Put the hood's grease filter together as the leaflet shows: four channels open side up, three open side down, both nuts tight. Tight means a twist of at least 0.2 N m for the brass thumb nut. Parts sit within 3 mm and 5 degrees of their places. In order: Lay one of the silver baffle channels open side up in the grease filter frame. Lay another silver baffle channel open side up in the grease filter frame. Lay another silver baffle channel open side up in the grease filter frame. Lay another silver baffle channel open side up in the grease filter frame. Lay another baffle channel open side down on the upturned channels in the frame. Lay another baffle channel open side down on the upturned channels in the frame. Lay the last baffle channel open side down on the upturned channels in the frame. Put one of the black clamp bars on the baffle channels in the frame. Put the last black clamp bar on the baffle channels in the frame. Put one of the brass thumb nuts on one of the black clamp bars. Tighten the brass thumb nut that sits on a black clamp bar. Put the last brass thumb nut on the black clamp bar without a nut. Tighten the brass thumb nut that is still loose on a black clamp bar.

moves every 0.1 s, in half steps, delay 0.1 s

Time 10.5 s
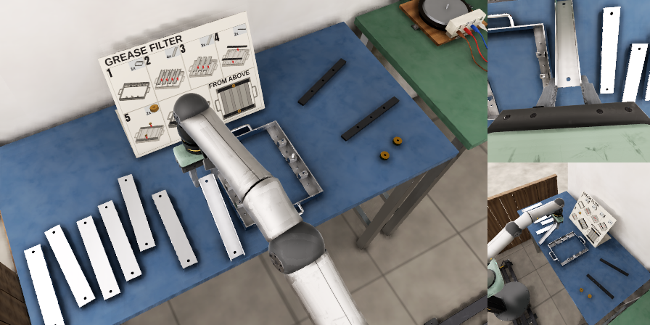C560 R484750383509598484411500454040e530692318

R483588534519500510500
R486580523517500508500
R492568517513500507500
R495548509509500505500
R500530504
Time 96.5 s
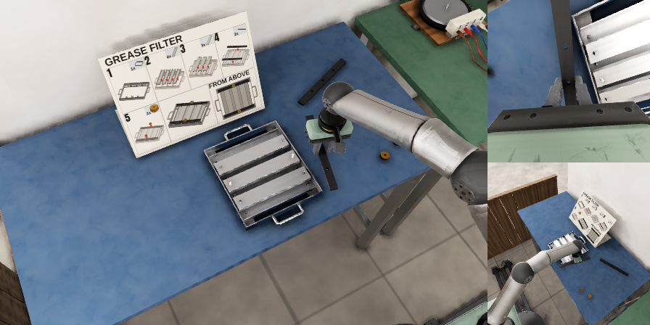C560 R561762412500600500403500477021e612671345

R447500449500468500500
R462500465500478500500
R478500480500488500500
R489500489500494502500
R493500495500496502500
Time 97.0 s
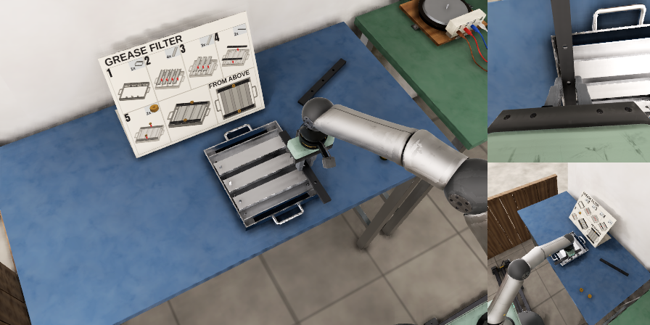C560 R550762402500600500411500455021e608671340

hold
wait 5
R500498500
R498498500
hold
hold
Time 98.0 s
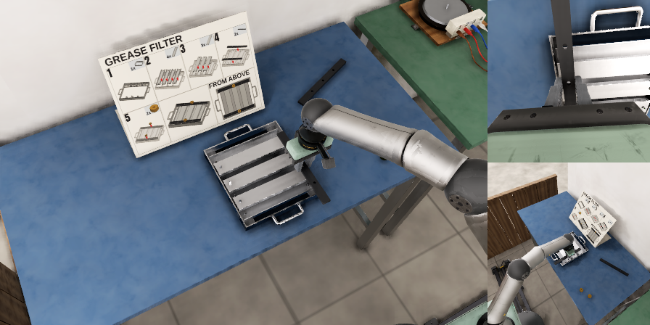C560 R549762401500600500411500454021e608671340

hold
R495502515
R487506535
R480512558500500498500
R477514569
R483520550
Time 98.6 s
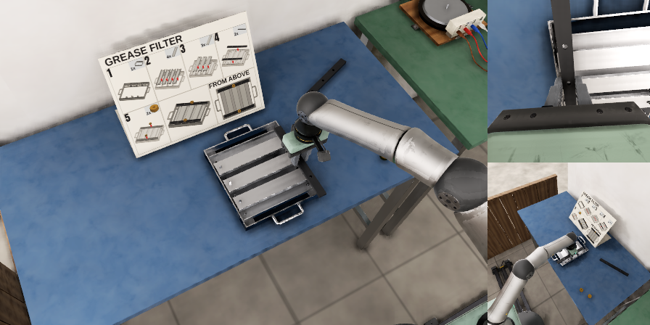C560 R546763408500600500411500454021e605678345

R494524521
R498520502
R500520500
R500522500
R500520500
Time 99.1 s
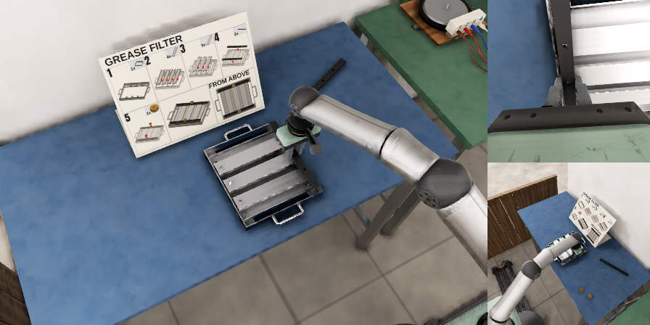C560 R544769415500600500411500454021e603688350

R500512500
hold
hold
R500502500500500500515
R500502500500500500507
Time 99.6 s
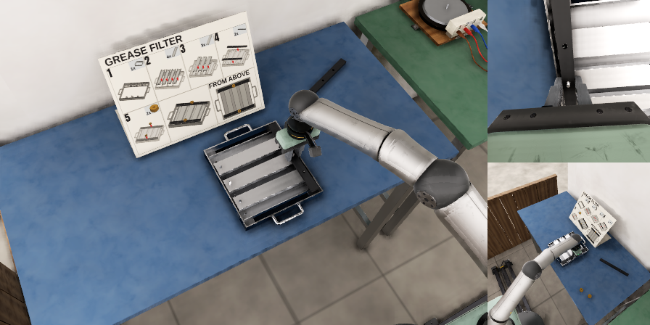C560 R544771415500600500411500454021e602689350

hold
hold
R500490500
R500476500
R503462508502510504500
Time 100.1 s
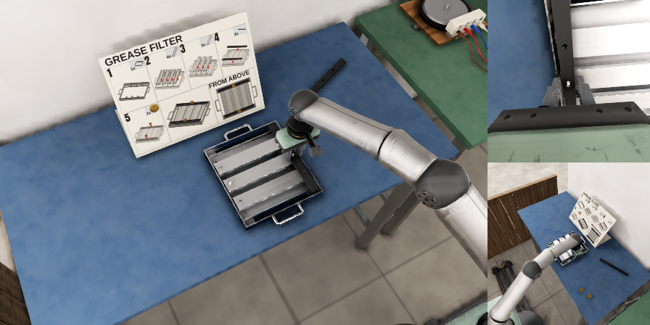C560 R544770415500600500411500454028e602689350

R507452525503528508500
R512458545506548516500
R518478563508568521500
R521496572509580525500
R522502576507582527500
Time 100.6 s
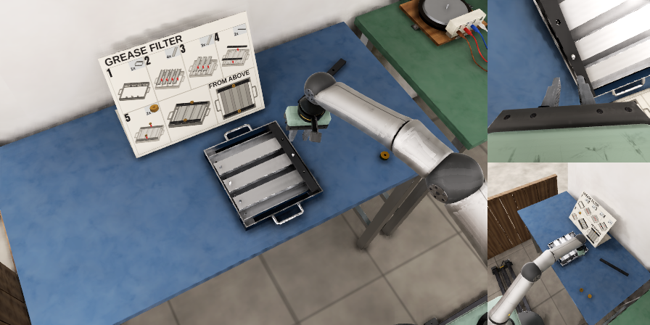C560 R547761426489599508401489495028e607684351

R522500576503580532500
R521500574501578534500
R524504576498580536540
R522504576494578541540
R524506578492576545540
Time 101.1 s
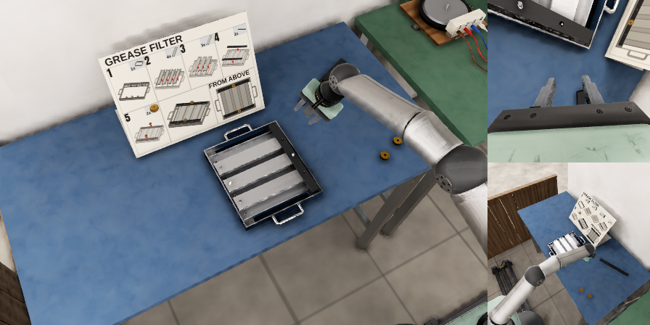C560 R553762447470592524433462563061e612684356

R524508576489576547540
R521510574485574548539
R521512574483568550500
R521514572481564550500
R521514566479558548500
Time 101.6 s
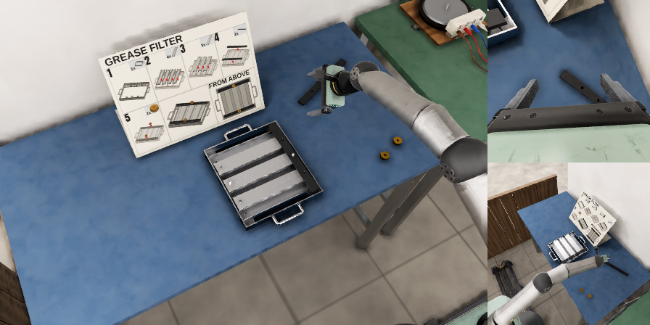C560 R560764468453579539509460591109e619690364

R518516561480550546500
R517516555480544542500
R514514545482536538500
R512512537487528531500
R511508529492520523500
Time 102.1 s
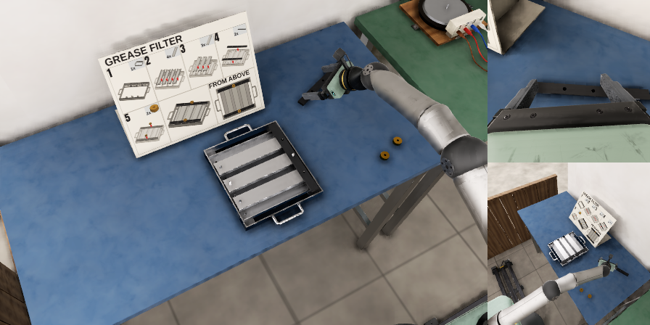C560 R565768483443567548557491581109e626701373

R504506518495512515500
R503502510499506508500
R500502504500502504500
R500502502500502502500
hold
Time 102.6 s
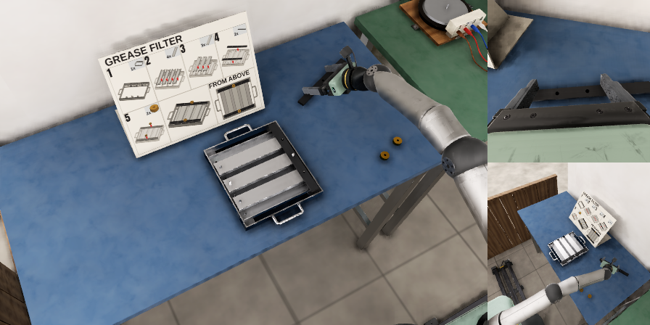C560 R566770486440562551565500576109e629706375

hold
hold
R495504507
R489508511502500502500
R483518512
R485522512502500502500
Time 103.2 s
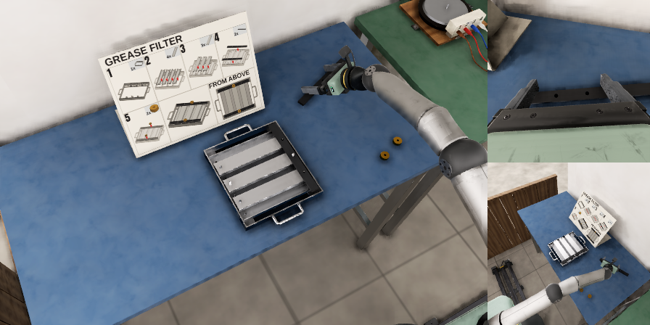C560 R565771488440561552565500576109e629709376

R491524507
R498518502
R506508497498500500500
R515504488498500498500
R526500479498500496500
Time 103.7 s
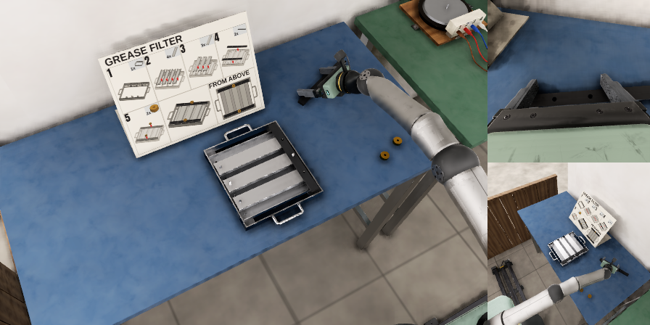C560 R563776489440561552565500576109e628715377

R535500470495500494500
R543502466493500493500e513436487
R546504461493500493500
R546504459493500493500
R548504459491500491500
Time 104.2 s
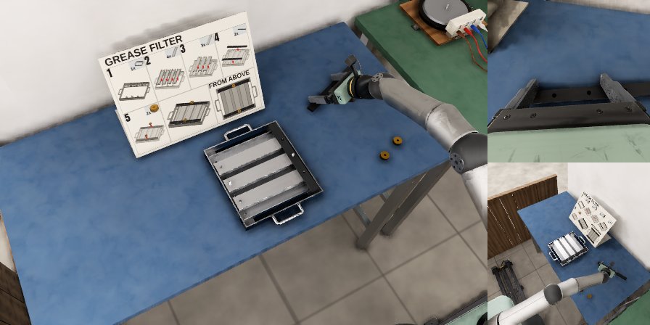C560 R572775481443565550565500576109e632699374

R548506459491500491500
R548506459491500493500
R548506461491500493500
R548506461493500491500
R548504461493500491500
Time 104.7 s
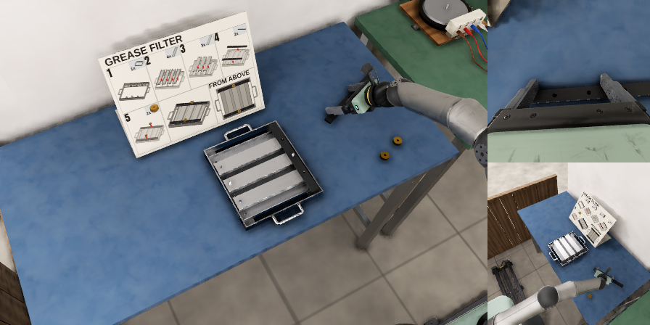C560 R585775470447572545565500576109e638685370

R546502461491500493500
R544502461491500493500
R545502463493500493500
R535502472493500495500
R522502482496500496500
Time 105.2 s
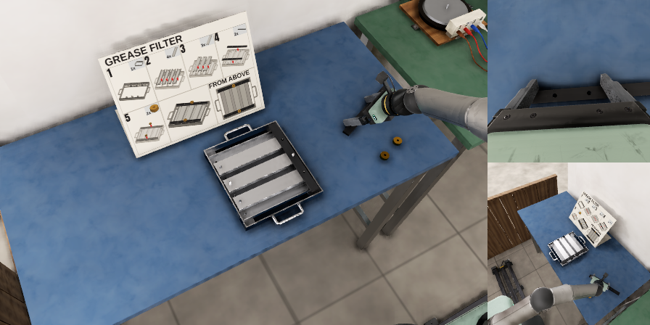C560 R598776459453578541565499576109e642676365

R511502491
R504502496
hold
hold
R498484502
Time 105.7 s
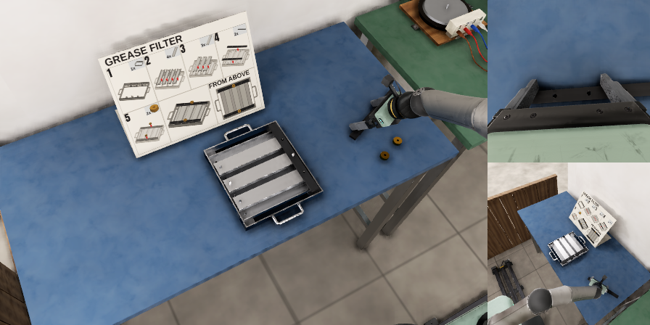C560 R601776457454580539565500576109e643674364

R498468502498494498460
R502464500493470491460
R508476497488442479460
R512492499487426471461
R516502498489420467500
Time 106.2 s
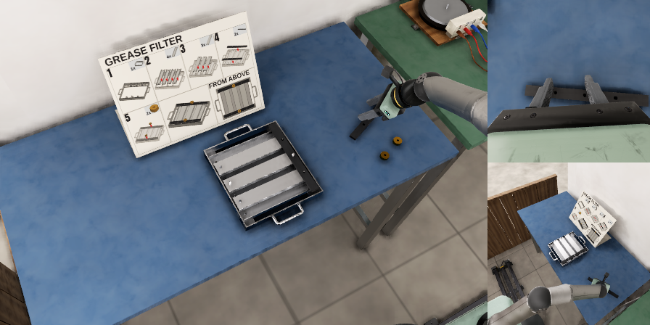C560 R602770457453585525546499589052e641675364

R520506500495416464500
R520506502501416466500
R520504504507416467500
R521504508511418467500
R517504510513426473500
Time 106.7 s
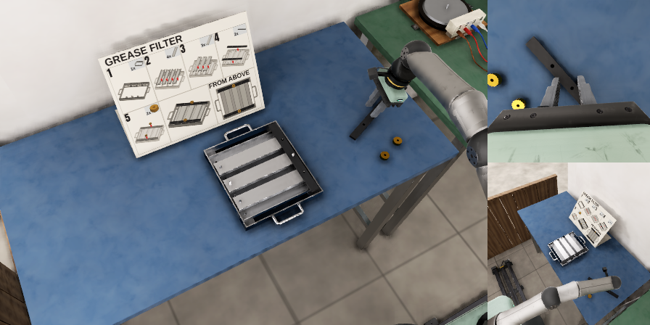C560 R607771457479597494468499595030e637694374

R513504511514438479500
R511500507511456485500
R504500504507474491500
R504500504504486496500
R502500502502494498500
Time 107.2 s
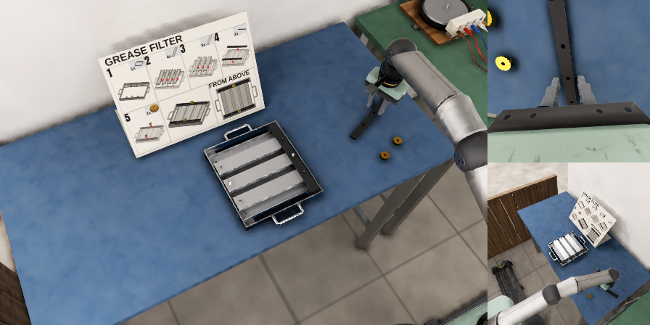C560 R610771459499600499426500567030e632697373

R500500500502498500500
hold
hold
hold
R502512500
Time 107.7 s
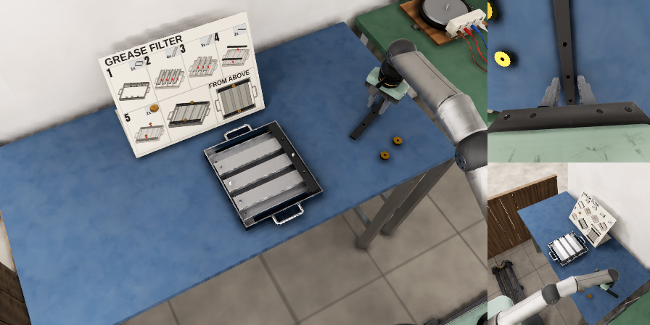C560 R611771459500600500424500565030e632696373

R502522498
R502528498
R500526500
R500518500
R500510500500500500470
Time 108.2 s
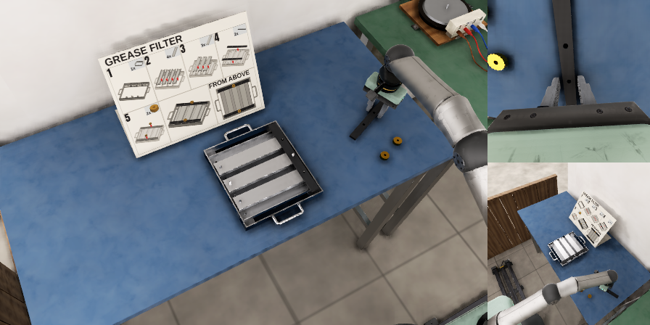C560 R611776459500600500424500565030e632698373

hold
hold
hold
R500498500
R500484500500496500500
R498466500500492500500
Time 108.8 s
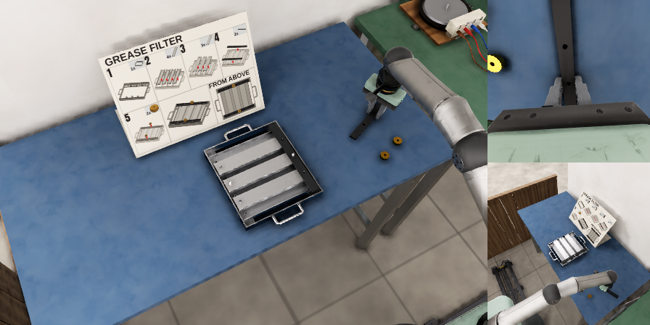C560 R611778459500600500424500565021e632698374

R491438493500482500500
R482422482500472500500
R460436458500462500500
R440466438500456500500
R429486427500454498500
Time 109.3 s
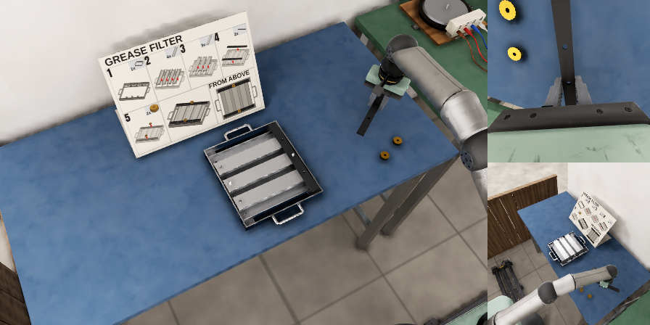C560 R606763455500600500412500547021e631688369

R426496425498456500500
R426500425498458500500
R426500425500458500500
R426500423500456500500
R426500425500456500500
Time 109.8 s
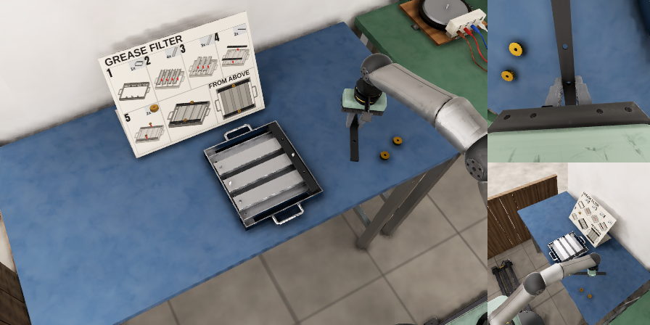C560 R586761434500600500400500506021e623675356

R426500425500458500500
R426500425498458500500
R435500434498462500500
R444500441500466500500
R460500458500476500500
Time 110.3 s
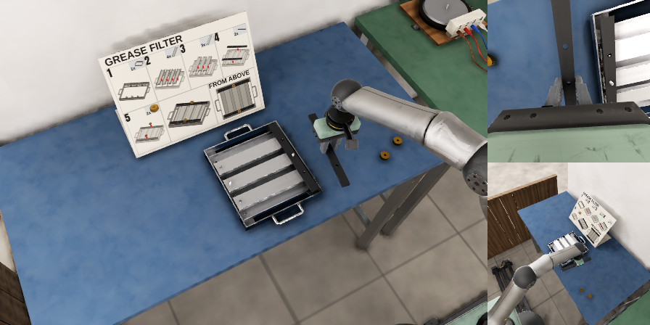C560 R566762414500600500406500466021e617669347

R476498476500486500500
R489500489
R493500493500498500500
R496500498500498500500
hold
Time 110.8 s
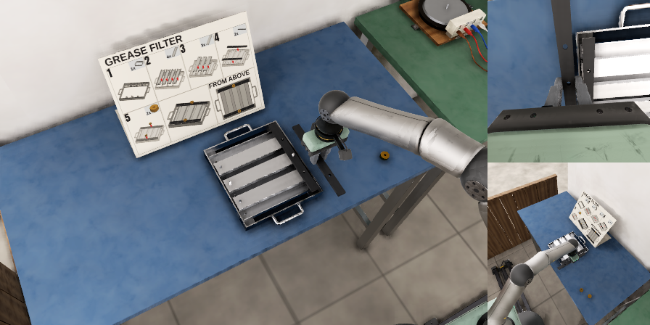C560 R560762407500600500411500455021e615668344

R502498500
hold
B500501500
B500508500
B499519500
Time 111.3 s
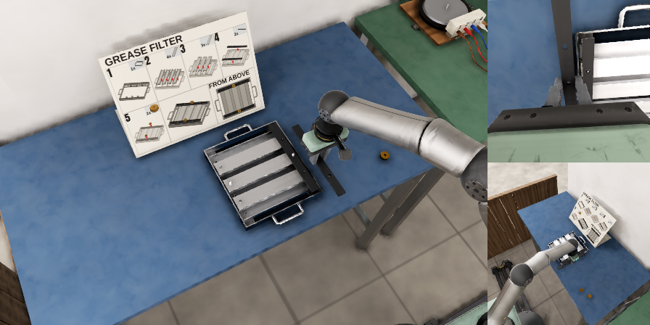C560 R560762407500600500411500454021e615668344

B499533500
R498500498 B499545501
B499554501
B499559500
B498561500
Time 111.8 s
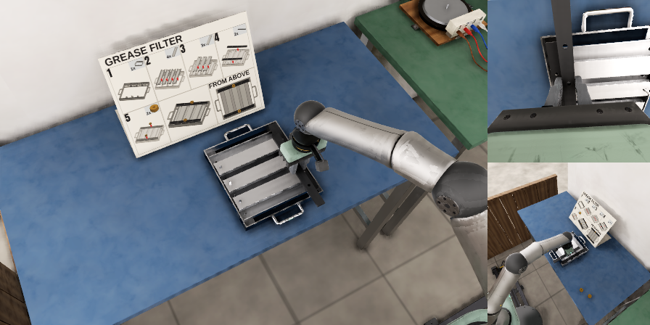C560 R542762398500600500411500454021e598669335

B498560500
B499555501
B499548501
B499538500
B500526500
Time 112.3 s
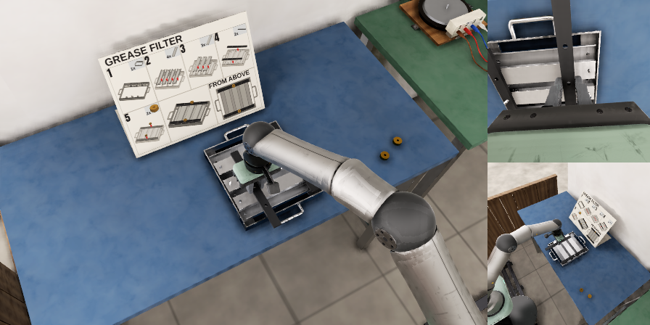C560 R514762383501600500411500454021e570669321

B500512500
hold
hold
hold
hold
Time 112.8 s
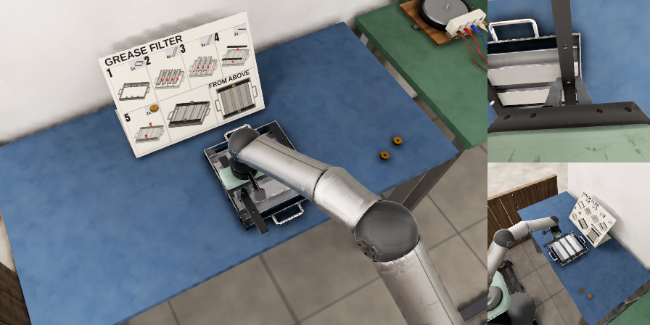C560 R509762380500600500411500454021e564669318

hold
R489502513
R479506530
R465512550
R459514558
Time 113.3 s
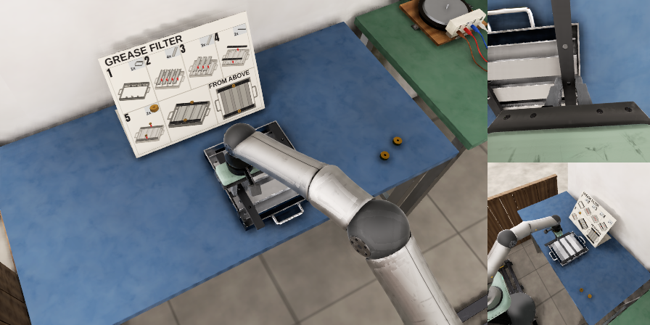C560 R505763385501600500411500454021e562672320

R470520541
R488524517
R496520502
R500520500
R500522500
